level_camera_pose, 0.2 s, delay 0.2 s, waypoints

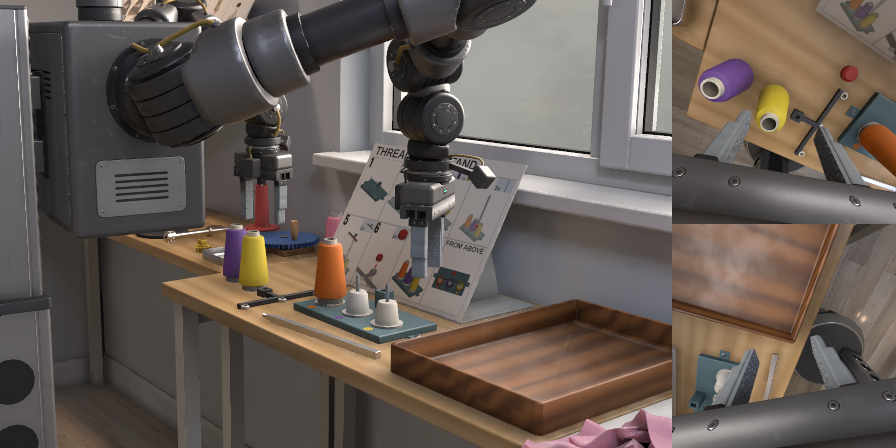R 131 315 1317, 0 100 0, -39 0 -92, 60. L -138 336 1800, 0 100 0, 79 0 -62, 72. Base. Camera 482, 0 19 98, 100 -1 0
R533579579500600500461500408060 L466584700500600500579500438072 B500500500

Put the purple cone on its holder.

L452586715500600500579500438072
